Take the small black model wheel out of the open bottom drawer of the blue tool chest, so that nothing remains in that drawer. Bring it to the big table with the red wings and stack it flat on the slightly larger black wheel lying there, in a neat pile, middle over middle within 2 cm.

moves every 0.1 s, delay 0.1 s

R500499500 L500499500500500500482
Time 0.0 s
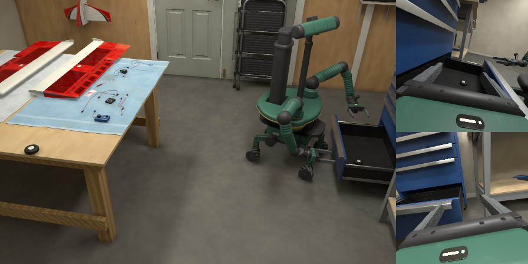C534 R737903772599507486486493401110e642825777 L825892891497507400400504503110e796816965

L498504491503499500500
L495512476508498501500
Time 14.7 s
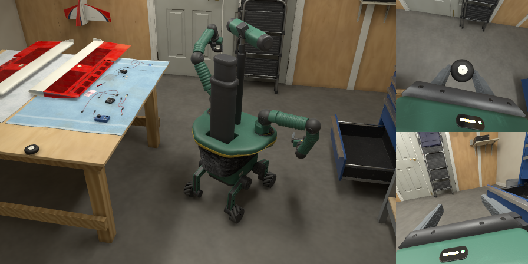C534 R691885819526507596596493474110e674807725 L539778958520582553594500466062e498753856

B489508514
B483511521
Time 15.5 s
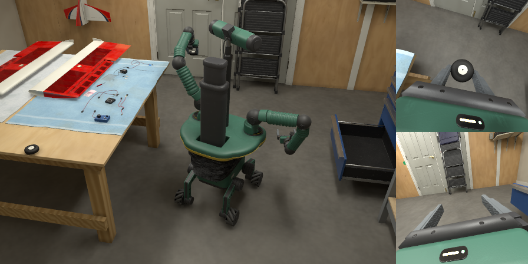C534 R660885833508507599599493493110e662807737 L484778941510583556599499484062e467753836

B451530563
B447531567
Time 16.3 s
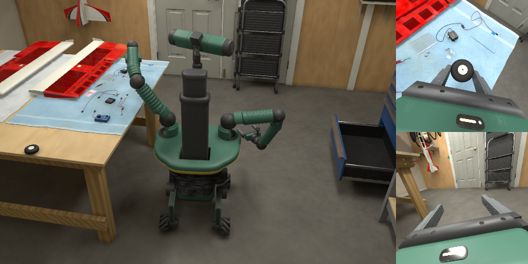C534 R583885842465507593593493535110e626807755 L377778866486583555596499527062e408753765

B438536577
B439535577
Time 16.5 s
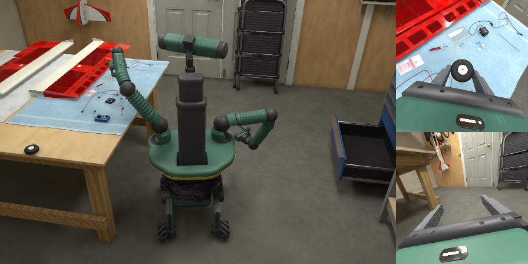C534 R561885838454507589588493546110e615807757 L354778837479583552592499538062e396753741

B441534575
B443533572
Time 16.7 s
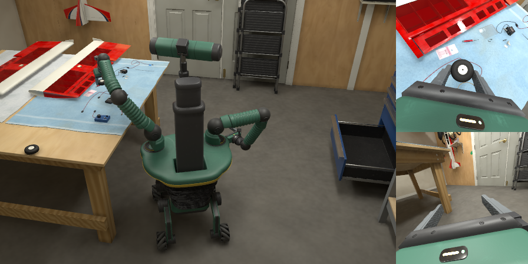C534 R540885832444507582582492557110e604807758 L335778806473583550587499549062e389753716

B445532570
B448531567
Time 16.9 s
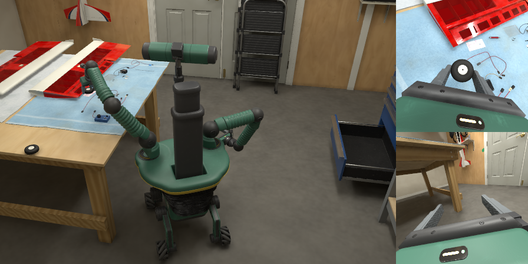C534 R522885824435507576575493565110e593807758 L321778776468583546581499558062e384753691

B451529562
B455527557
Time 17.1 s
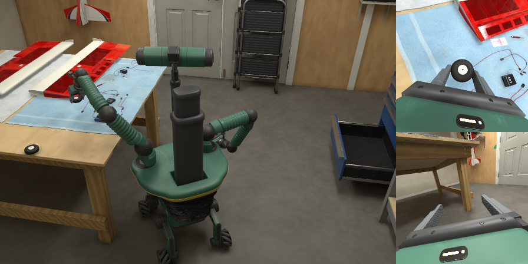C534 R506885815428507569568493573110e583807757 L311778747463582543575499566062e383753668

B459525552
B464523547
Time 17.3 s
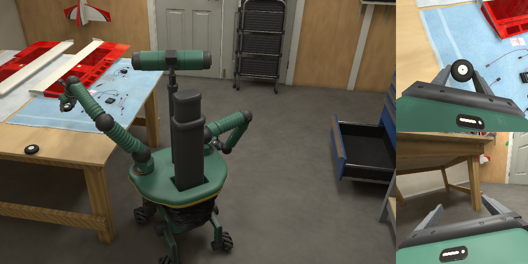C534 R494885806422507562562493578110e575807754 L305778721459582540569499573062e383753648

B469520541
B473517534
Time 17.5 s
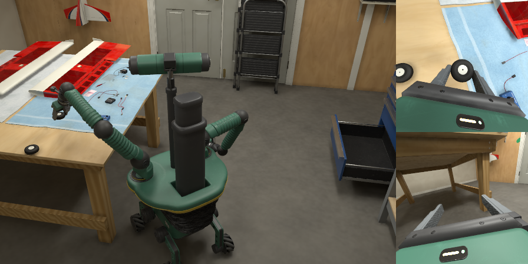C534 R484885799418507557556493582110e568807752 L302778700457582537564499577062e385753632

B478513528
B484510521
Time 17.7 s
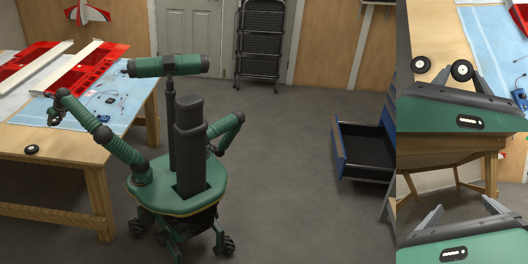C534 R477885792415507553552493585110e563807750 L300778685455582534560499580062e387753620

B490507514
B495504507
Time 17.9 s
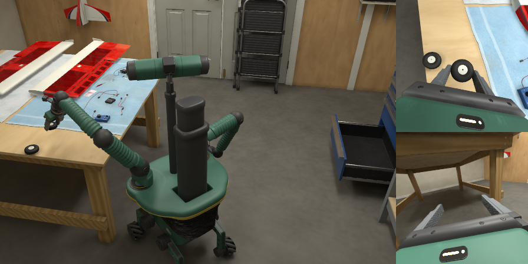C534 R474885789414507550550493587110e560807749 L300778677454582533557499582062e388753613

hold
hold
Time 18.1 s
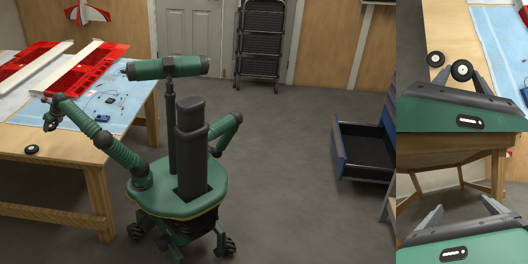C534 R472885788413507549549493587110e559807748 L300778674454582533557499582062e389753610

hold
hold
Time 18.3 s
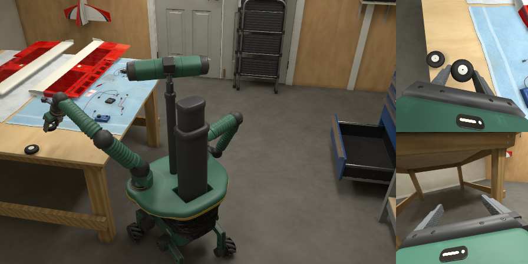C534 R473885788413507549549493587110e559807748 L300778675454583532557499582062e389753610

L499499498
L490502493
L479505486
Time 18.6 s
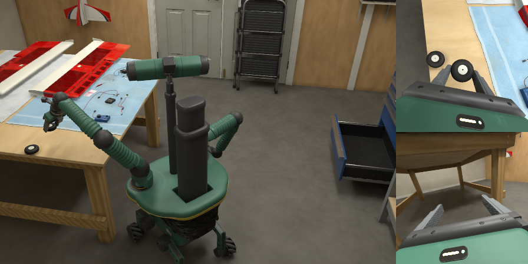C534 R473885788413507549549493587110e559807748 L300778675454583532557500582062e389753610

L470509481
L467511478
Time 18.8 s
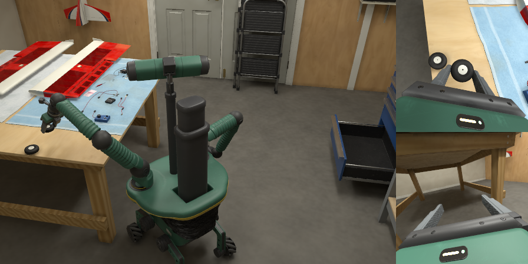C534 R473885788413507549549493587110e559807748 L295779672454583532557499582062e386755610

L467512479
L470512480
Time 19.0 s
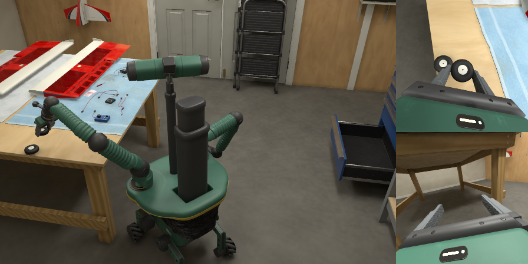C534 R473885788413507549549493587110e559807748 L288782668454583533557499582062e381758610

L475513483
L479515486
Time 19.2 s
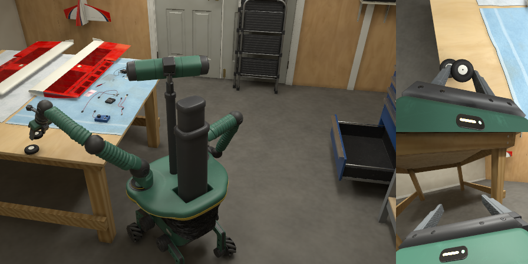C534 R473885788413507549549493587110e559807748 L282785664454583533557499582062e377761610

L485516490
L490517493
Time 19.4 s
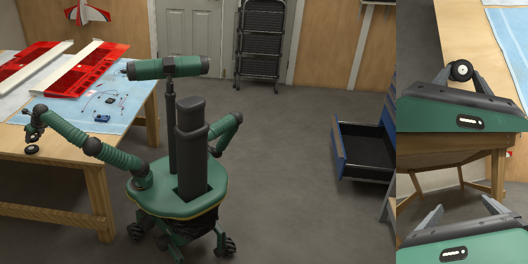C534 R473885788413507549549493587110e559807748 L277788661454583533557499582062e374764610

L496515495
L500513498
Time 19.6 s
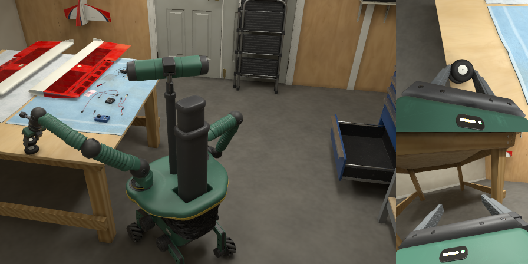C534 R473885788413507549549493587110e559807748 L275792659454583532557499582062e373765608

L501509500
L500506499
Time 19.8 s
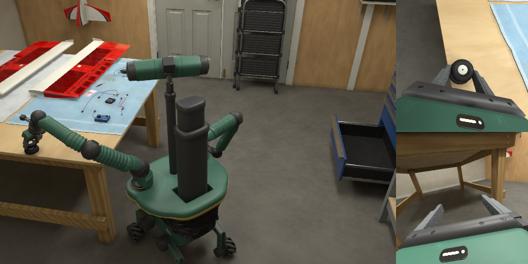C534 R473885788413507549549493587110e559807748 L275796659454583532557499582062e373766607

hold
hold
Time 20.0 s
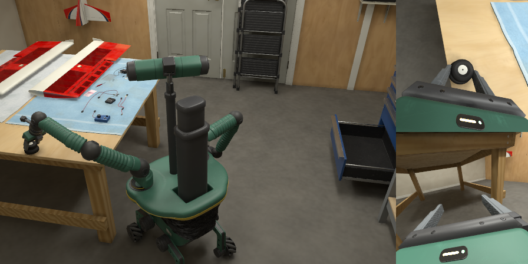C534 R473885788413507549549493587110e559807748 L274797659454583532557499582062e373766606

L501499500
hold
hold
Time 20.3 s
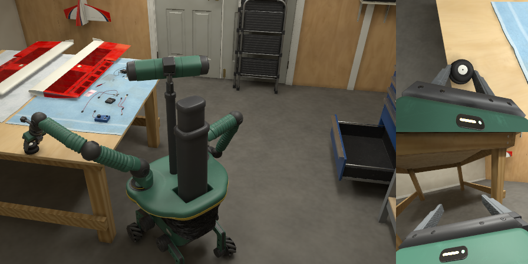C534 R473885788413507549549493587110e559807748 L274798659454582532557500582062e373766606

L501499500500500500530
hold
hold
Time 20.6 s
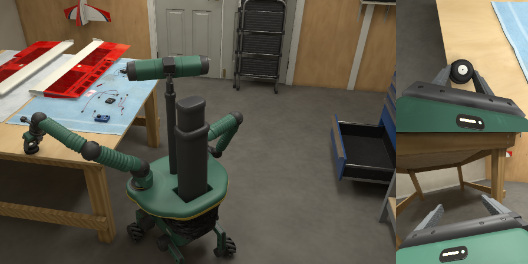C534 R473885788413507549549493587110e559807748 L274798659454583532557500582063e373766606

hold
hold
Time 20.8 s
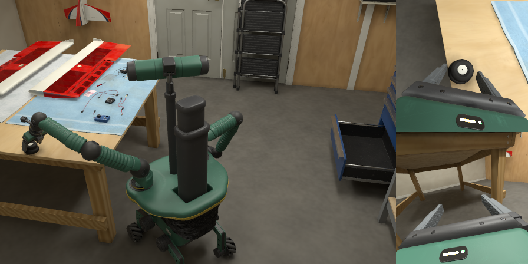C534 R473885788413507549549493587110e559807748 L275798659454583532557500582091e373766606

hold
L502493498
